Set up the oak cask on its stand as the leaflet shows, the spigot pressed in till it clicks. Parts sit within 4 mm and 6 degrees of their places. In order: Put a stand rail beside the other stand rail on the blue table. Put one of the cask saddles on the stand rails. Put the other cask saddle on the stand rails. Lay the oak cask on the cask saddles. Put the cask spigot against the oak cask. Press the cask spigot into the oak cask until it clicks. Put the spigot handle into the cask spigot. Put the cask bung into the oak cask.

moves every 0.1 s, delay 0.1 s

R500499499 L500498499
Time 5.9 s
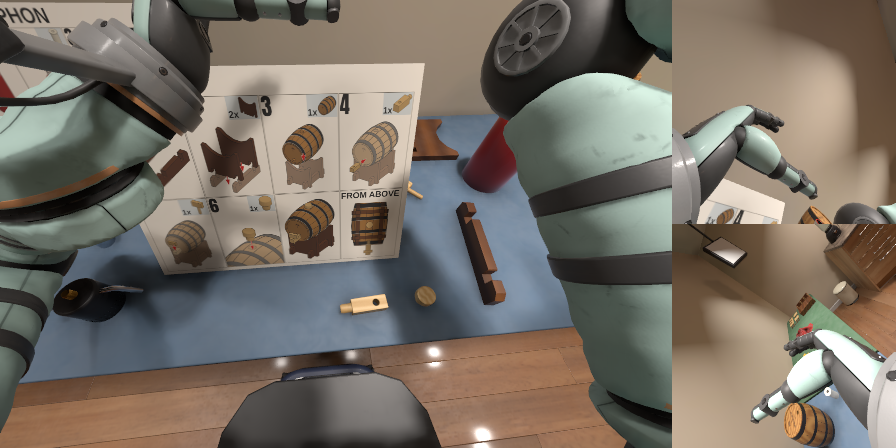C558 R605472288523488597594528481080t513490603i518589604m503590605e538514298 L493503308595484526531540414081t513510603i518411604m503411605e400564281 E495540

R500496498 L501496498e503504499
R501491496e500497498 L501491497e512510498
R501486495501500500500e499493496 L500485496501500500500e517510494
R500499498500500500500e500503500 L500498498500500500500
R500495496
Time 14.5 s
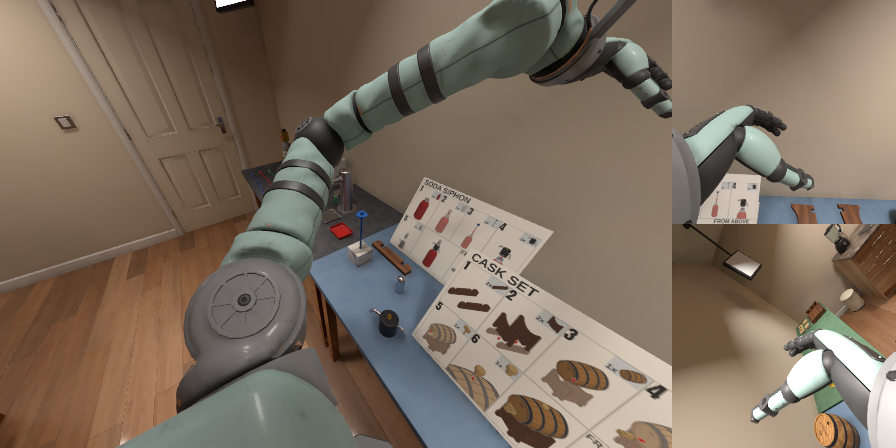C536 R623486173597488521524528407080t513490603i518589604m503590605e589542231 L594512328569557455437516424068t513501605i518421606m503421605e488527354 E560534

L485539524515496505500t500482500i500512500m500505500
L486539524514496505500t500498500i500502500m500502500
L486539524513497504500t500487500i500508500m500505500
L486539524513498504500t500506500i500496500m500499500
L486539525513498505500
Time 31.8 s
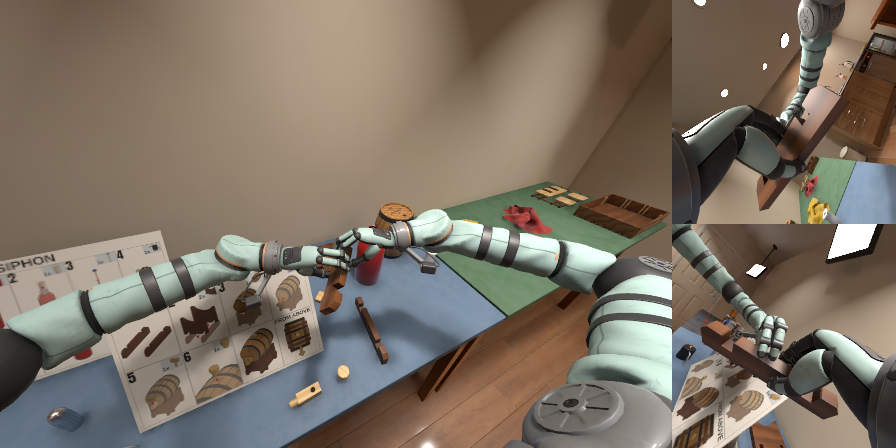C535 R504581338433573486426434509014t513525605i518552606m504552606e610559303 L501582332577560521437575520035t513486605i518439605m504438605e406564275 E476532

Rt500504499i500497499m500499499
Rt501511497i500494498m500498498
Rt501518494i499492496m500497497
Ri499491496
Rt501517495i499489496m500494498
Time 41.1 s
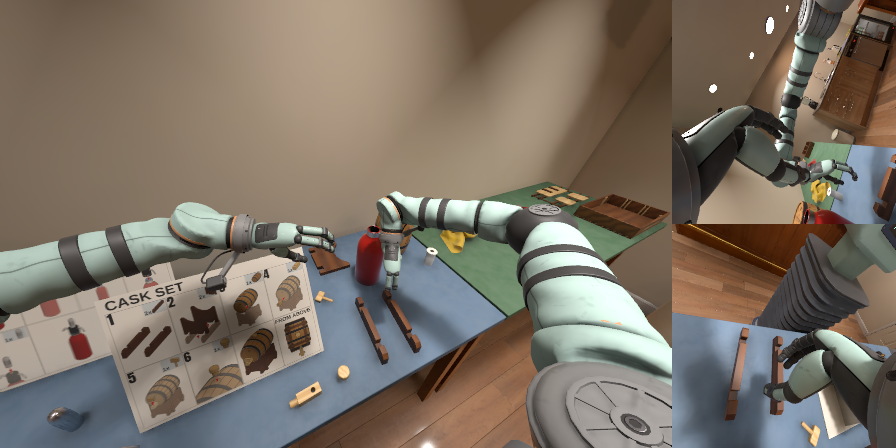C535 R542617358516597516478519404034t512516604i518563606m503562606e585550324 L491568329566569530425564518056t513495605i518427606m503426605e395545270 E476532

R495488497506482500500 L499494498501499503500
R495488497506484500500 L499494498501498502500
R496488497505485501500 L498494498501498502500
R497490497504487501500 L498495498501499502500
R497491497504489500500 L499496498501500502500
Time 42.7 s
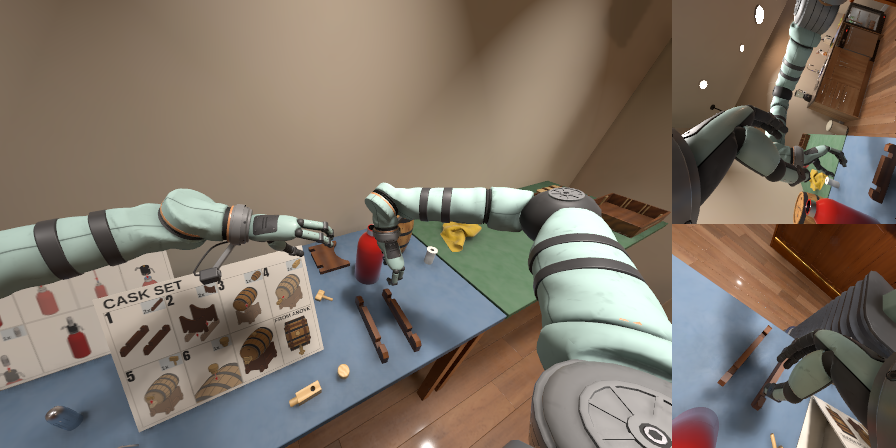C535 R538609357501593536525535410034t512516604i518563606m503562606e586543323 L490565329559573534420557517056t513495605i518427606m503426605e395539269 E476532

R499524499e500525505 L499525500e497524505
R500520499500500500500e500523504 L499520499e497521505
R500517498e500520504 L500516498e497519505
R500517498e500521504 L500517497e497519505
R500516498e500521504 L500517498e497519505
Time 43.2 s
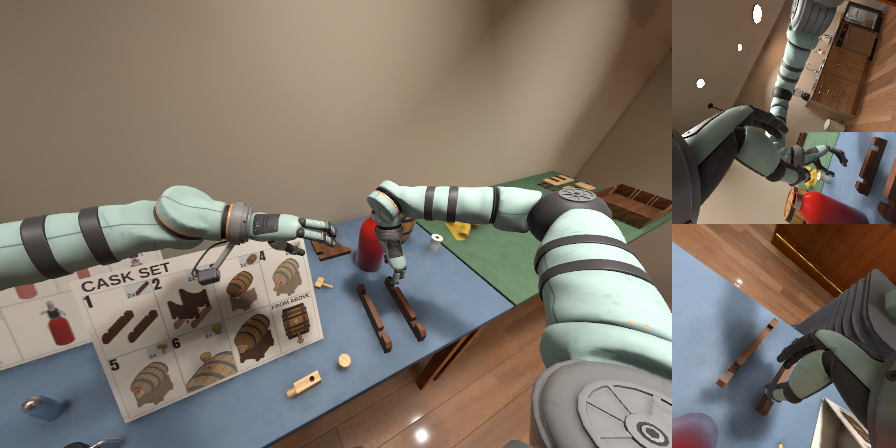C537 R540610352501593536525534410034t512516604i518563606m503562606e589543319 L492565324559573534420557517056t513495605i518427606m503426605e395539266 E476532

R500514499e500519504 L499514499e497517505
R499516499e500521505 L499516499499500499500e496518505
R499518499e500523505 L499518498e496520506
R500518499e501523505 L500518498500500500500e496520506
R500517498e501523505 L500517498e496519506
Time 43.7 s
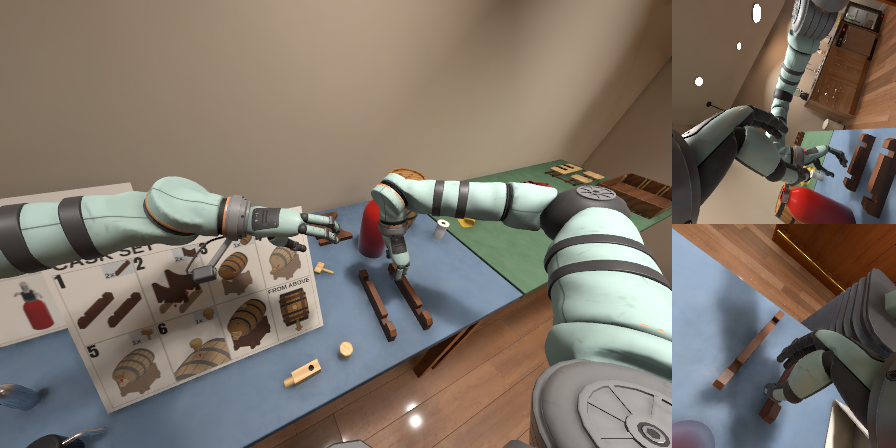C540 R543608346501593536525534410034t512516604i518563606m503562606e593542315 L494564319560573533420558516056t513495605i518427606m503426605e395536263 E476532

R500516498e501523505 L500517498e496519506
R500513498e501522504 L500513497501500500500e496516506
R499506498e502518503 L500507497e497511505
R500500498 L500500496
L500497497
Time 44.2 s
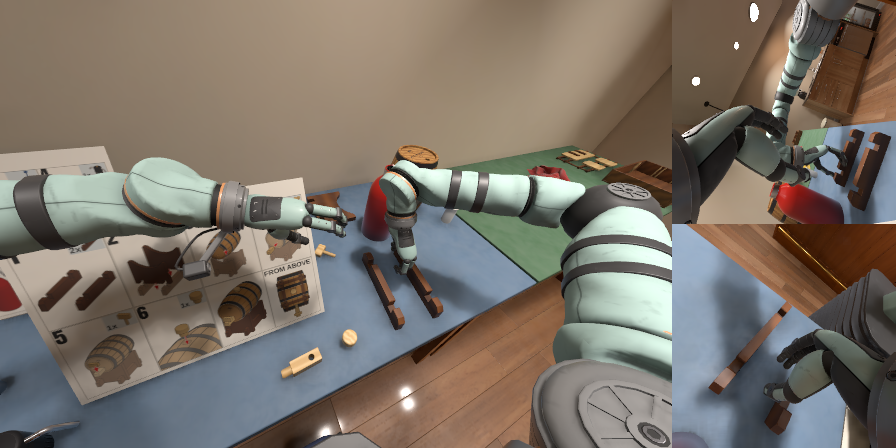C543 R546602339502593536525535409034t512516604i518563606m503562606e598540309 L498558312560573533420558517056t513495605i518427606m503426605e396531259 E476532

hold
hold
hold
Ri500501500
Rt500493501i500509500m500504500
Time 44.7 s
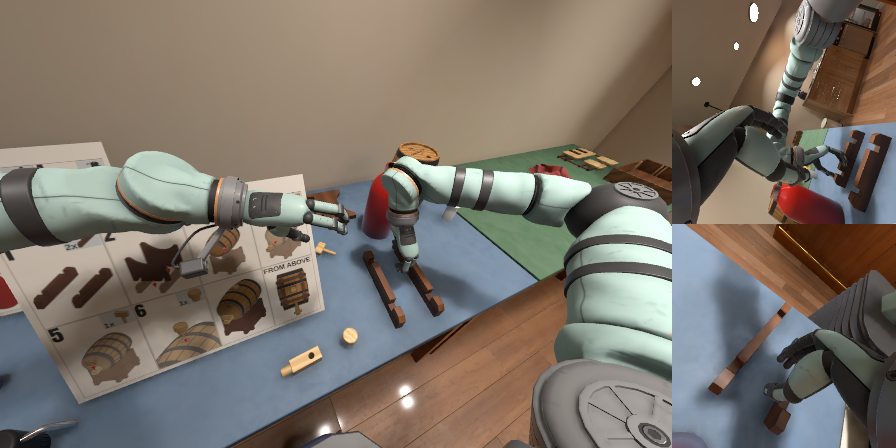C543 R546602339501593536525535409034t512516604i518563606m503562606e599539309 L498558311560573533420558517056t513495605i518427606m503426605e396530259 E476532

Rt500477500i500526496m500518499
Rt500463493i500539489m500535493
Rt500461485i500538485m500541487
Rt499473485i500525487
Rt500485488m501517490
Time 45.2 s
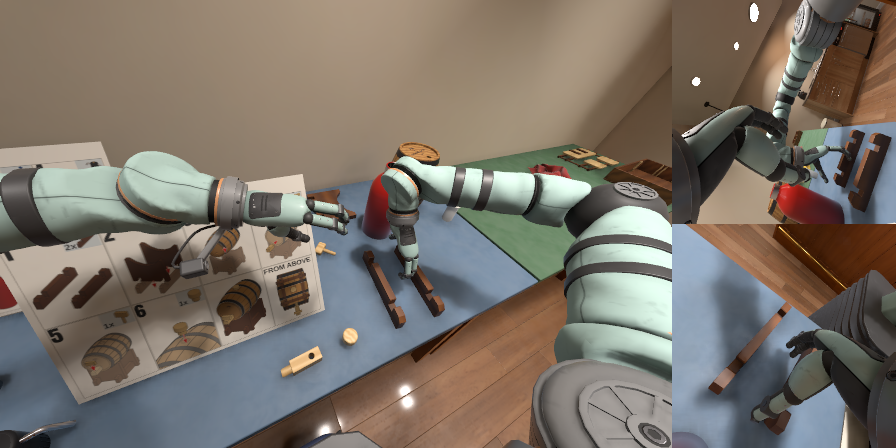C543 R546602339502593536525535409080t513483600i518599598m503593601e599539309 L498558311560573533420558517056t513495605i518427606m503426605e396530259 E476532

hold
hold
R492496506503496499500t501503503i500495504m500496503
R484494515505491498500t500505504i500493505
R475489523506487497500t500504504i500493505m500496504
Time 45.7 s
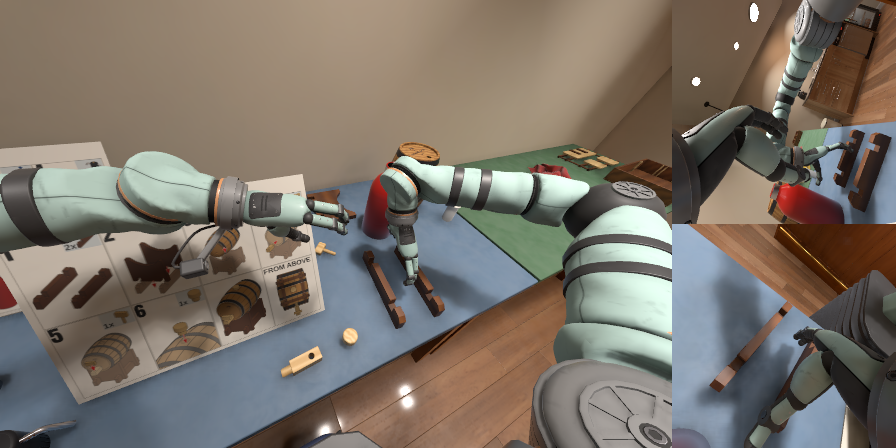C543 R545601340501593538527536411080t513469589i518609591m504609592e597539310 L498558311560573533420558517056t513495605i518427606m503426605e395530259 E476532

R468483528506485497500t500503503i500495504m500496504
R465479530505483497500t500502502m500496503
R464477530505482497500
R465479530505481497500t500503501m500498501
R467482530504481497500t500501500i500498500
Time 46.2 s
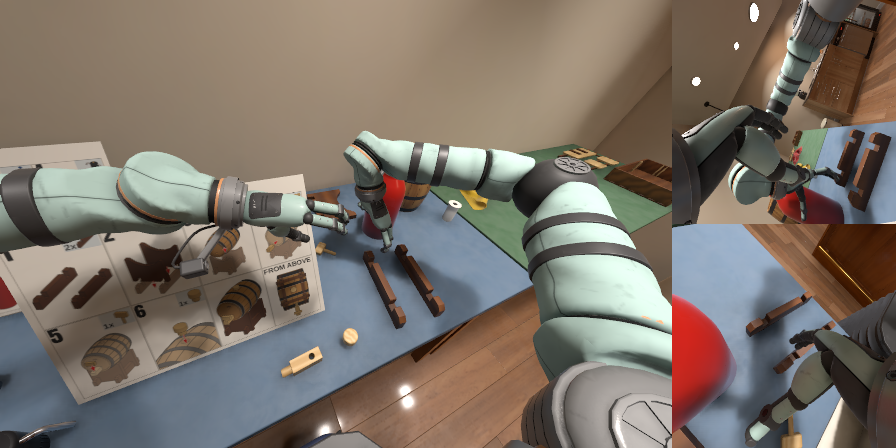C543 R528593356494589545553541426080t513474594i518602597m504603597e580536319 L498558311560573533420558517056t513495605i518427606m503426605e396530259 E476532

R469485530503481496500t500503502i500495502m500498501
R471489530502481496500i500500499m500500501
R475494529502481496500t500501500i500498501m500499500
R479499528502482495500t500506503i500496502m500497501
R482503527501482494500t500499500i500502499m499500500
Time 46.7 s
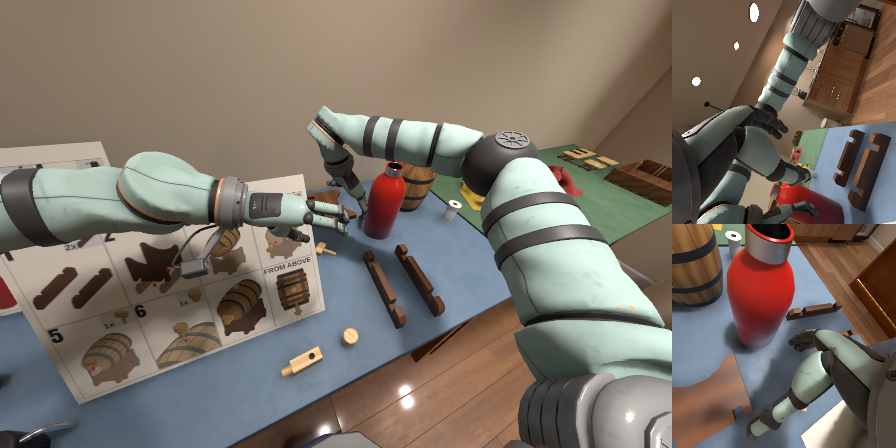C543 R512587373484588544578538451080t513478596i518599597m504601598e559531324 L498558311560573533420558517056t513495605i518427606m503426605e396530259 E476532

R483506525500481494500t501499500i500503499m500501500
R486509523501481494500
R489512521501482494500t500499499
R493514520500483493500
R494514518501482493500
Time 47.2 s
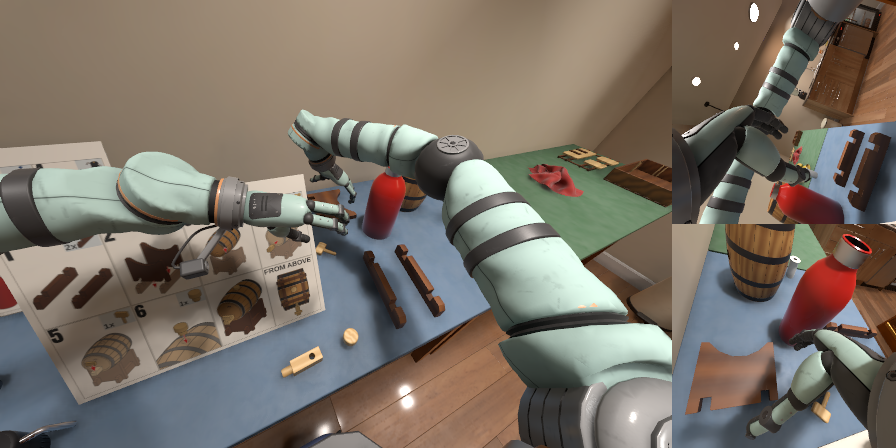C543 R503591387481591538594528481080t513478597i518601597m504601598e542535324 L498558311560573533420558517056t513495605i518427606m503426605e396530259 E476532

R495514515501482493500
R497515513501483492500
R498514511501483491500
R499512508501483492500
R500509505501484492500
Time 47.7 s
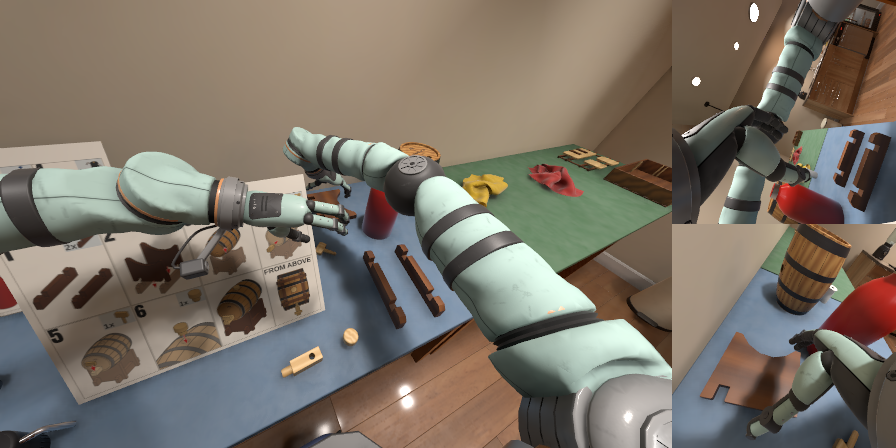C543 R500599396483593532598513513080t513478596i518601597m504601598e532542322 L498558311560573533420558517056t513495605i518427606m503426605e396530259 E476532

R501506503501485492500
R500503501500488494500
R500501499500492496500
R501500498501496498500
R501499498
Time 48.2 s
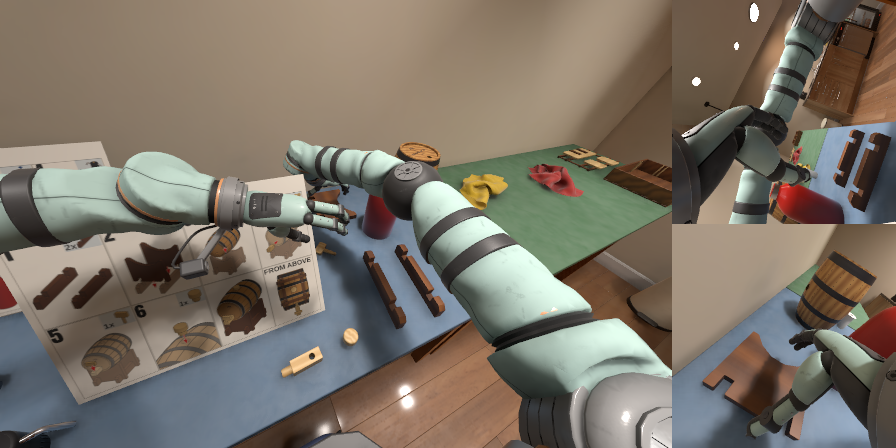C543 R500603398488595528593501537080t513478596i518601597m504601598e533544323 L498558311560573533420558517056t513495605i518427606m503426605e396530259 E476532

R501498499500500500500
hold
hold
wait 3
R502498497
hold
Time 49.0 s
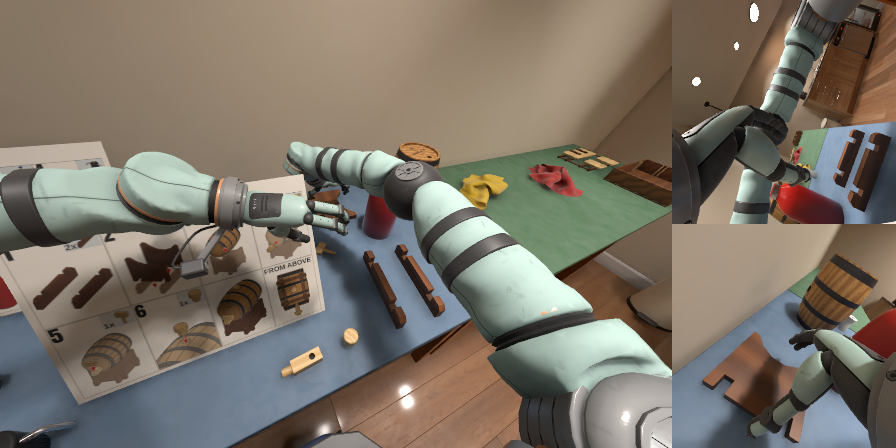C543 R500603399488595529592500538080t513478596i518601597m504601598e533544323 L498558311560573533420558517056t513495605i518427606m503426605e396530259 E476532

hold
hold
R502508499t500502502i500499500m500499500
R502519500t500508504i500494503m500497501
R501524501t500501501i500498502m500498502
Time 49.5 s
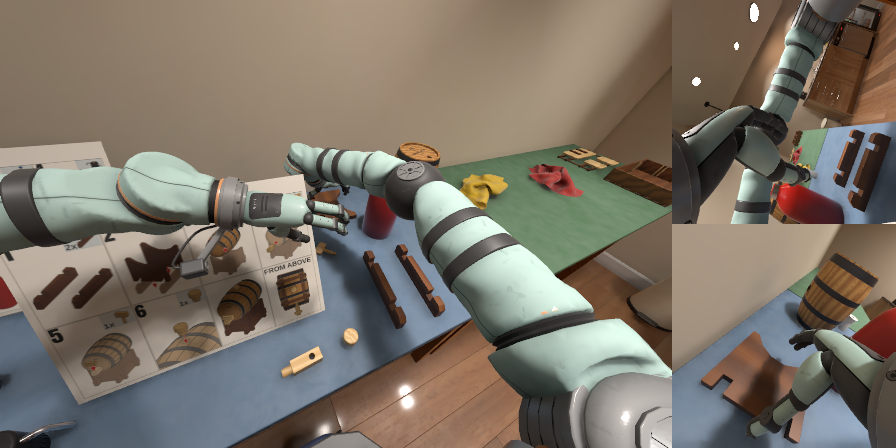C543 R501605398488595528592500538080t513478596i518601597m504601598e533545323 L498558311560573533420558517056t513495605i518427606m503426605e396530259 E476532

R500524500t500505502i500498501m500499500
R501518500t500516505i500490503m500494501
R501511499t500500501i500499500m500499500
Rt500506503i500494503m500497502
Rt500507502i500493503m500497502
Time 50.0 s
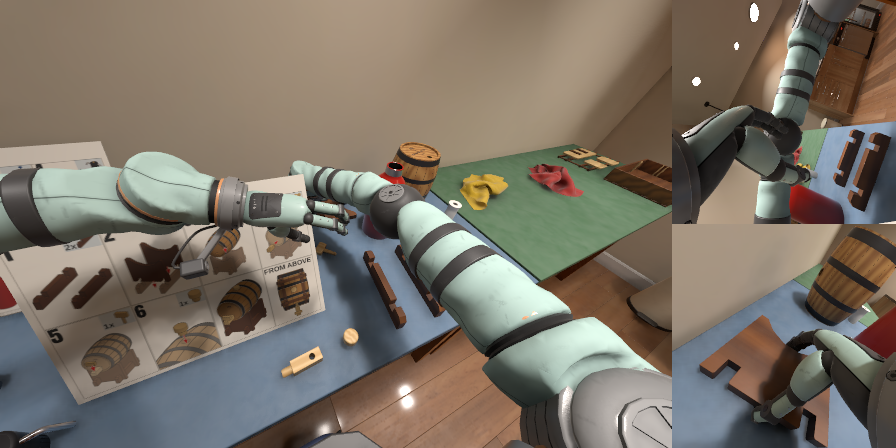C543 R501616400488595528592500538080t513489602i518593601m504596600e529554321 L498558311560573533420558517056t513495605i518427606m503426605e396530259 E476532

R501499498t500493496i500504498m500502500
Ri500507497
Rt500489495i500508497m499504500
Rt495499500i501498502m499498504
Rt494511505i503512493m499498504
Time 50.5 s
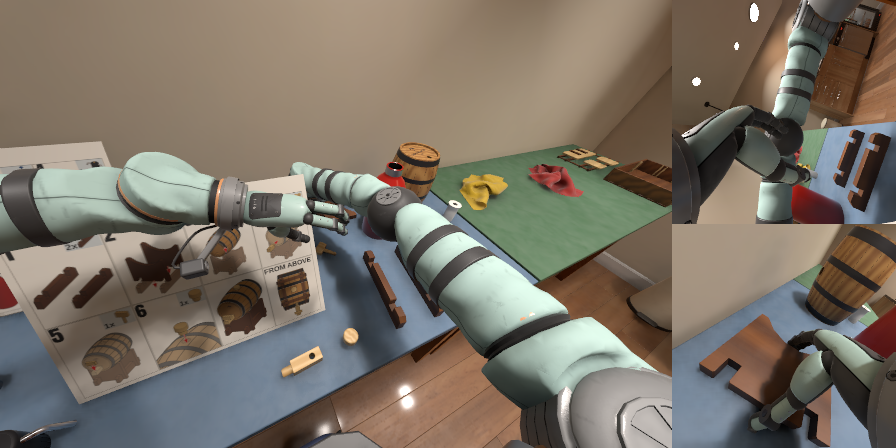C543 R501617400489595529592500538080t513481598i518598599m504598600e528555321 L498558311560573533420558517056t513495605i518427606m503426605e396530259 E476532

Rt496515505i503513492m500499503
Rt500521506
Rt503530505m500495502
Rt501528504m499484503
Rt499523503
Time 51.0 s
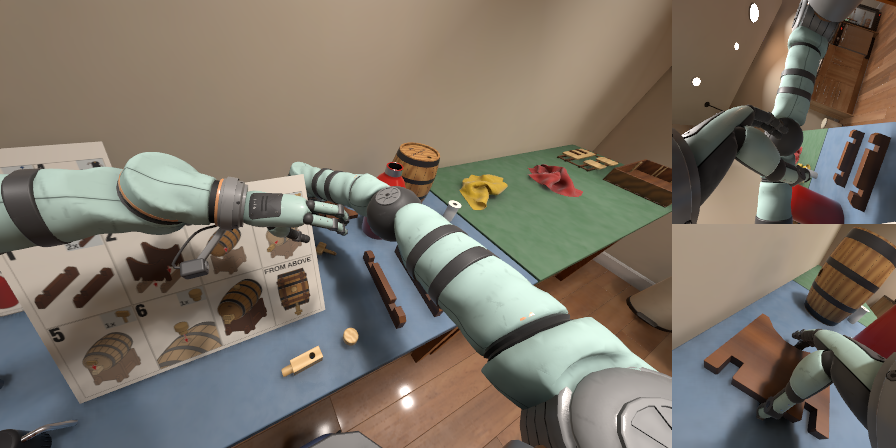C543 R501616400489595529592500538080t509496604i521611591m504599603e528555321 L498558311560573533420558517056t513495605i518427606m503426605e396530260 E476532

Rt497519502m500481503
Rm501479504
R502501498
Rm501480504
hold
Rt497520502
hold
R502499498
R502495498
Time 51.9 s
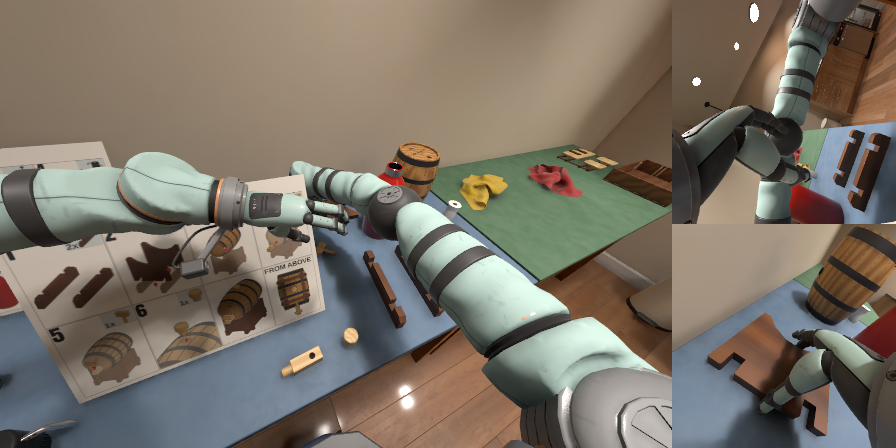C543 R501616400488595528593501538080t509498605i521612591m503600602e529554321 L498558311560573533420558517056t513495605i518427606m503426605e396530260 E476532

R502486498
R501476498
R501473497
R501476497
R501486497
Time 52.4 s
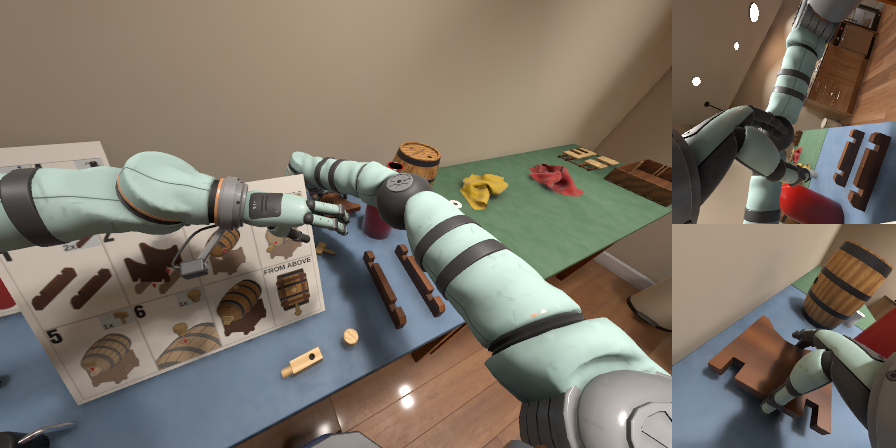C543 R501609400488595529592500538080t506499605i521612591m503601602e532548322 L498558311560573533420558517056t513495605i518427606m503426605e396530259 E476532

R501494498
hold
hold
R501493498502495501500 L500496501498498497500t500499500i500502500m500503500
R502488498504490502500e523494506 L499493504495495494500t500493500i500504500m500505500
